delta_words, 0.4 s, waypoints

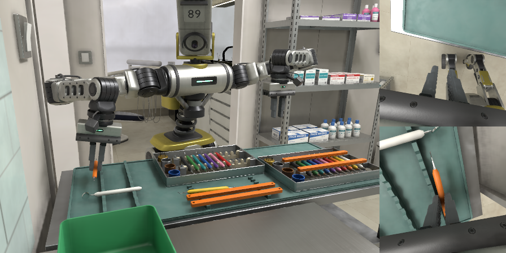R -254 318 750, -17 98 -5, -95 -17 -26, 9. L 332 253 1098, 0 100 0, -95 0 -31, 19. Base. Camera 370, 0 27 96, 100 0 0

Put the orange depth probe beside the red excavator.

R right 137 up 18 away 44 tipnear 2 ccw 1 tipleft 7 close 9 L right 0 B500500500
